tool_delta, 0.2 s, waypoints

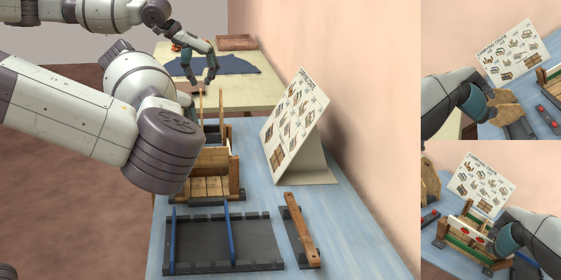R -98 475 1174, 5 100 1, 100 -5 7, 1, tips 22 47 153, 29 69 154, 6 69 154. L -43 415 1524, 6 100 0, -100 6 -4, 22, tips 22 -37 153, 29 -79 155, 5 -79 154. Base. Camera 623, -1 38 92, 100 3 0

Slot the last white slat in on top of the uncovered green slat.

R500500505500500500499t502514495i500490496m501496498 L500500500t500500500i500500500m500501500
